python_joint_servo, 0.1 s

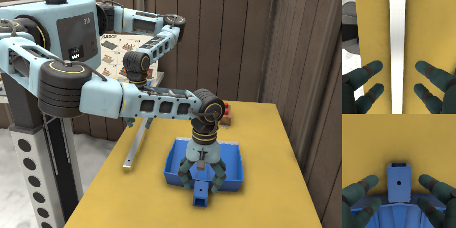R joints 82 32 -98 70 87 -76 -149, 565 -200 910, 0 0 -100, -99 -12 0, 53, tips 19 -35 131, 19 34 131, -19 34 131, -19 -34 131. L joints 81 27 -103 126 -107 81 112, 292 37 925, 0 0 -100, 98 18 0, 43, tips 19 29 131, 19 -30 131, -19 -30 131, -19 30 131. Torso joints 759. Base. Camera 659 -786 1409, -26 85 -45, 96 29 0
right.servo_j([1.425, 0.566, -1.712, 1.219, 1.527, -1.322, -2.598])
right.gripper.move(0.053)
right.move_thumb(0.019, -0.035, 0.131)
right.move_index(0.019, 0.034, 0.131)
right.move_middle(-0.019, 0.034, 0.131)
right.move_ring(-0.019, -0.034, 0.131)
left.servo_j([1.418, 0.470, -1.803, 2.205, -1.863, 1.414, 1.955])
left.gripper.move(0.043)
left.move_thumb(0.019, 0.029, 0.131)
left.move_index(0.019, -0.030, 0.131)
left.move_middle(-0.019, -0.030, 0.131)
left.move_ring(-0.019, 0.030, 0.131)
torso.move(0.759)
base.move(0.000, 0.000, 0.000)

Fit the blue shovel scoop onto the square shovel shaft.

right.servo_j([1.379, 0.544, -1.718, 1.182, 1.506, -1.278, -2.606])
right.gripper.move(0.041)
right.move_thumb(0.019, -0.032, 0.131)
right.move_index(0.019, 0.030, 0.130)
right.move_middle(-0.019, 0.030, 0.130)
right.move_ring(-0.019, -0.030, 0.130)
left.servo_j([1.371, 0.464, -1.854, 2.173, -1.938, 1.374, 1.951])
left.gripper.move(0.027)
left.move_thumb(0.019, 0.024, 0.130)
left.move_index(0.019, -0.022, 0.129)
left.move_middle(-0.019, -0.022, 0.129)
left.move_ring(-0.019, 0.022, 0.130)
